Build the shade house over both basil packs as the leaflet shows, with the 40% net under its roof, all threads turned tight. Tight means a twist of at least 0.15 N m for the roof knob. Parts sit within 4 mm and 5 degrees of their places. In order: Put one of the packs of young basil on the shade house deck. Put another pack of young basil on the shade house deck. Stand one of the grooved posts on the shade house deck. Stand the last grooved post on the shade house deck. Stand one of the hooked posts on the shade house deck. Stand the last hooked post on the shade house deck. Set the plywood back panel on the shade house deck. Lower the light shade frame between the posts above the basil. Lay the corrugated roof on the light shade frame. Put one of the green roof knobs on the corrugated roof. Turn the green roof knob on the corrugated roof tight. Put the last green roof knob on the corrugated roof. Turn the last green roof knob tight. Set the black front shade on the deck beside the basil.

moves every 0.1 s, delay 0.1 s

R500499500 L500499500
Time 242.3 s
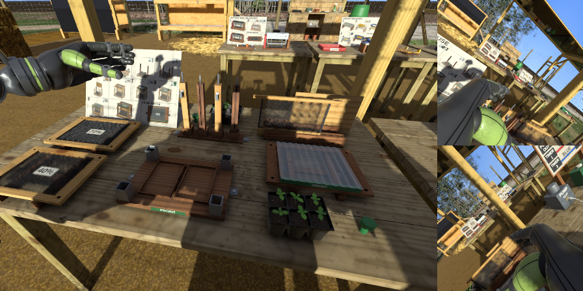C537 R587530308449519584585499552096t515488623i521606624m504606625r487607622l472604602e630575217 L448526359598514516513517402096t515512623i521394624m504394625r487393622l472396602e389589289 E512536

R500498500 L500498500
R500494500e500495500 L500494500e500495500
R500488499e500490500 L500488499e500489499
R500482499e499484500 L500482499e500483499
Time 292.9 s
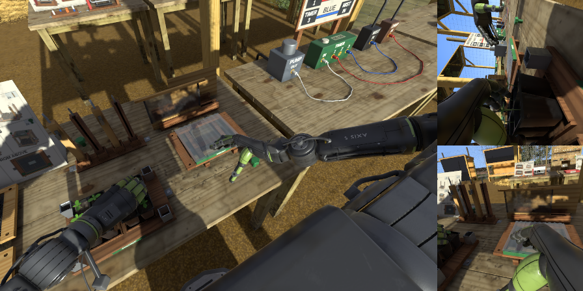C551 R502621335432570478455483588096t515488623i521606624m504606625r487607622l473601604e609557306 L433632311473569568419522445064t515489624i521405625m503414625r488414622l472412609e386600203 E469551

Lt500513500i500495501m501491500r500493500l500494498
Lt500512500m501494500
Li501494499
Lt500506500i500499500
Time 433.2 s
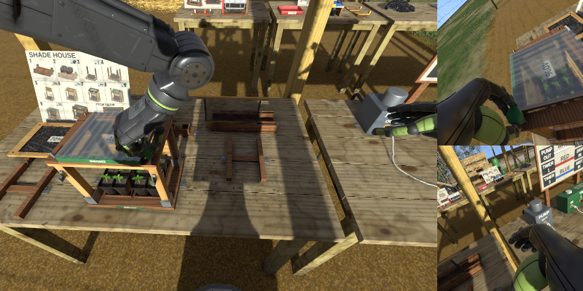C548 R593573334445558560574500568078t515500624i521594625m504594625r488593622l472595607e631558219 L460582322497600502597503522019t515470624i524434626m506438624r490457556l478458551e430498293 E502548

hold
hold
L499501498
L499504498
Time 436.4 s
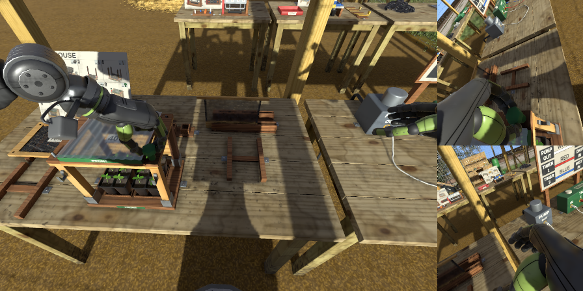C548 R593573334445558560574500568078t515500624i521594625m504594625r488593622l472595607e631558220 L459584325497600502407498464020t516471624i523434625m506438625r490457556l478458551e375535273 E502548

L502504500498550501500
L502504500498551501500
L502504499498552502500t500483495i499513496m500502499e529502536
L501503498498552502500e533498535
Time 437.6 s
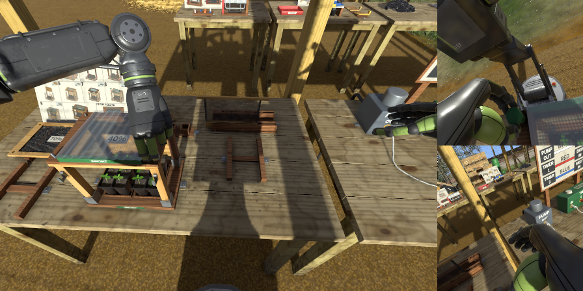C548 R593573334445558560574500568078t515500624i521594625m504594625r488593622l472595607e631558219 L461585323497600502469497595020t514471624i524434625m506438625r490457556l478458551e400538302 E502548

Lt500498500i500501500m500501500
R499499499 Lt500502500i500498500m500498500
Lt500503500i500496500m500496500
Lt500507500i500492500m500490500r500501501l500501501
Lt501509500i499491500m500489501r500501502l500500503
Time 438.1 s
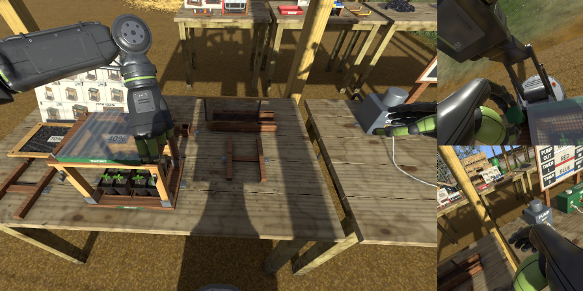C548 R593573334445558560574500568078t515500624i521594625m504594625r488593622l472595607e631558219 L461585323497600502469497595024t514473624i525432625m506436624r490457556l478458551e400538302 E502548

L499499499i499494500r500500505l500501504
Lt501503500i499499500r500501504l501503504
Lr500502506l501502504
Lm500499500r500501505l501501504
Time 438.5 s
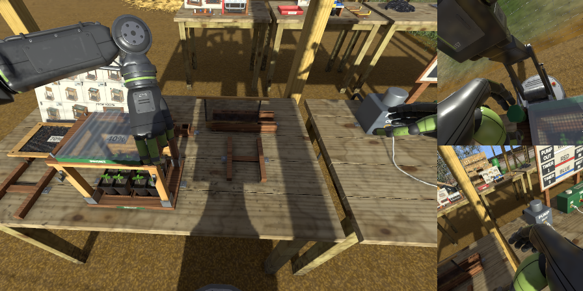C548 R593573334445558560574500568078t515500624i521594625m504594625r488593622l472595607e631558219 L461585323497600502469497595042t515482624i524424625m506425625r490458560l478460555e400538302 E502548

L498499499500492500500r500500504l500500502e495497496
L498498499501471499500r500500502l500500502
L497497500502453499500e467499474
L496497499502446498500
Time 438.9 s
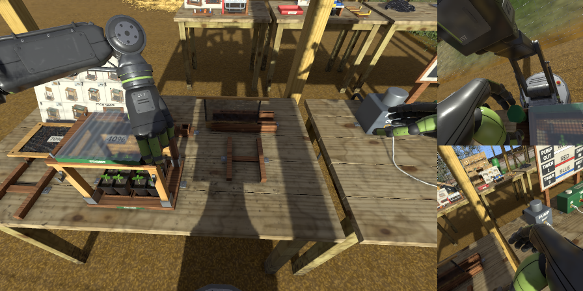C548 R593573334445558560574500568078t515500624i521594625m504594625r488594622l472595607e631558219 L461585323497600502452496587042t515482624i524425625m506425625r490460565l478461559e396538299 E502548

L496497499502445498500e464500464
L496497499502445498500e468496462
L497497499502446498500
L498497499502449498500
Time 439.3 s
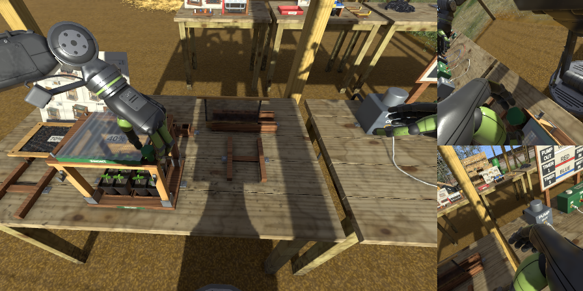C548 R593572334445558560574500568078t515500624i521594625m504594625r488593622l472595607e632558219 L460584324496600502403496525042t515482624i524425625m506425625r490460566l478461560e382537284 E502548

L498497499502452498500e484492471
L498497498502456499500
L499498497502458499500
L499499498502459499500
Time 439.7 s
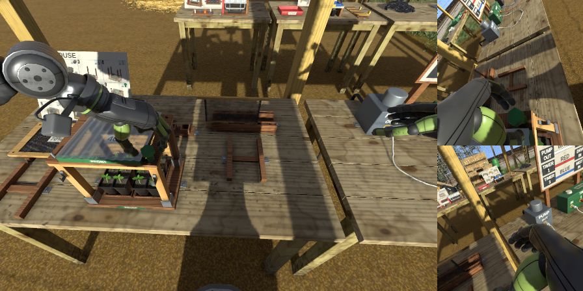C548 R593573334445558560574500568078t515500624i521594625m504594625r488593622l472595607e631558219 L459584324497600502411498455042t515482624i524425625m506425625r490460566l478461560e375534272 E502548

L498499499502458499500
L499499498502458499500
L499499498502456499500
L499499499502454499500
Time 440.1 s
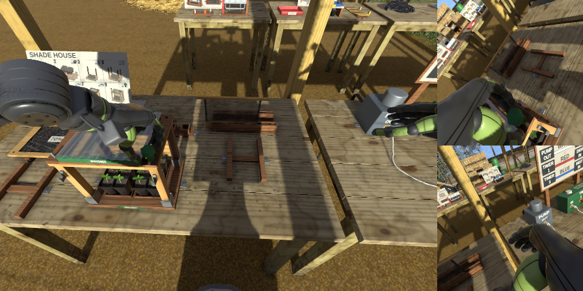C548 R593573334445558560574500568078t515500624i521594625m504594625r488593622l472595607e631558219 L458584323497600502453500412042t515482624i524425625m506425625r490460566l478461560e376530273 E502548

L500499499501452500500
L500499498501448500500
L500498498502445500500e552474537
L500499498502445500500
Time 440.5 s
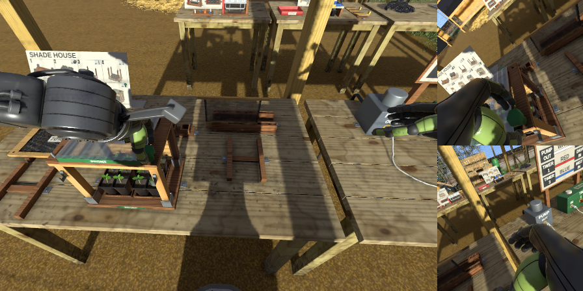C548 R593573334445558560574500568078t515500624i521594625m504594625r488593622l472595607e631558219 L458584323498600502523502403042t515482624i524425625m506425625r490460566l478461560e390520286 E502548

L500499498502445500500e554473521
L500499498502445499500e555465509
L500497498502455500500e542473503
L499498498501477500500
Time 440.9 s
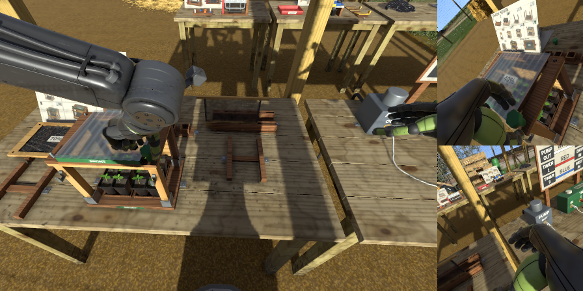C548 R593573334445558560574500568078t515500624i521594625m504594625r488593622l472595607e631558219 L459584322498600502587503451042t515482624i524425625m506424625r490460566l478461560e413508295 E502548

hold
hold
hold
L500499499
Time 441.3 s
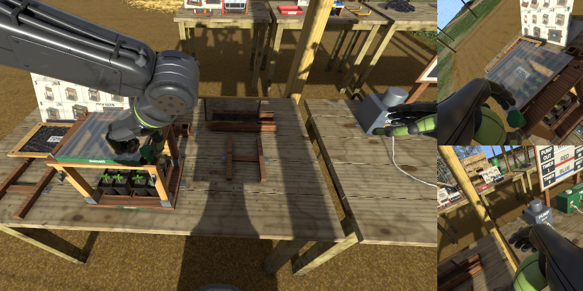C548 R593572334445558560574500568078t515500624i521594625m504594625r488593622l472595607e631558219 L459583322497600503595504469042t515482624i524425625m506425625r490460566l478461560e417506295 E502548

hold
L501499499
hold
hold
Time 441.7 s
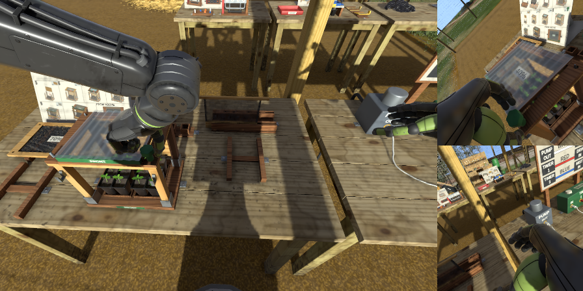C548 R593573334445558560574500568078t515500624i521594625m504594625r488593622l472595607e631558219 L459583322497600502595504469042t515482624i524425625m506425625r490460566l478461560e418506296 E502548

hold
Lt500489500i500510500m500511500
Lt500488500i500511500m500512500
Lt500488500i500512500m500513500
Lt500499499i500500499m500500499
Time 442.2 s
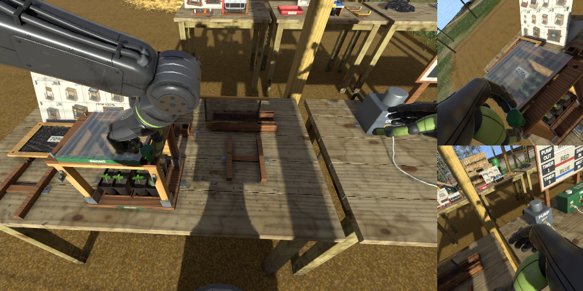C548 R593572334445558560574500568078t515500624i521594625m504594625r488593622l472595607e631558219 L459583322497600502595504469026t515474625i524433625m506433626r490460566l478461560e418506296 E502548

Lt501493498i499501499m500501498r500500499l501500498
L499500499t501486495i499504498m500504497r500500497
Lt501484495i499507498m499507497l501500497
Lr500500497
